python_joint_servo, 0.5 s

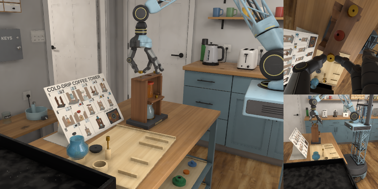R joints 23 31 42 100 -23 60 -167, 704 89 1119, -2 0 -100, -97 -24 2, 22, tips 0 -24 176, 30 106 171, 0 22 178, -30 94 176. Torso joints 549. Camera 105 1268 1358, 43 -86 -28, -89 -45 1
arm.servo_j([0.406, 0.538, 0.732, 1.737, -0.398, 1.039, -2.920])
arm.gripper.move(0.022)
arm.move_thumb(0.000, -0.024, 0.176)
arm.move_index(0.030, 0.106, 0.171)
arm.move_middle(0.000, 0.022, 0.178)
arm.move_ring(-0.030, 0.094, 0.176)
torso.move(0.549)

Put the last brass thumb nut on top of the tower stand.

arm.servo_j([0.401, 0.551, 0.724, 1.747, -0.410, 1.018, -2.912])
arm.gripper.move(0.008)
arm.move_thumb(0.000, -0.017, 0.174)
arm.move_index(0.030, 0.108, 0.170)
arm.move_middle(0.000, 0.011, 0.174)
